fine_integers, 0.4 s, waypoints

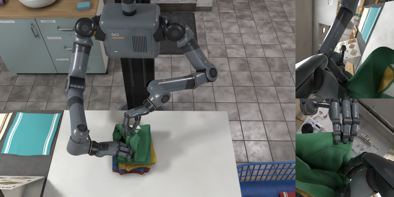R 611 -10 90, -3 47 -88, -4 88 47, 34, tips 18 34 124, 27 84 125, 6 85 125, -16 85 121. L 534 22 165, 67 -19 -72, -9 94 -33, 0, tips 15 -37 124, 24 -51 125, 6 -52 126, -13 -48 121. Base. Camera 1189 177 1284, -60 -6 -80, -6 100 -3
61137,-999,8995,726,-30314,-7602,3378,1824,3442,12416,2695,8423,12510,560,8517,12487,-1596,8457,12109,53366,2228,16527,-2639,23906,-3671,0,1493,-3705,12408,2383,-5126,12519,560,-5226,12573,-1263,-4783,12104,0,0,0

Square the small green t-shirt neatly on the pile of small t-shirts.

61941,-1007,9062,727,-29949,-8864,3386,1812,3414,12423,2705,8477,12538,560,8538,12490,-1598,8477,12110,53382,2228,16522,-2642,23908,-3676,0,2271,-7748,10310,2182,-2612,11212,560,-3828,11786,-1312,-4819,12094,-3,0,9
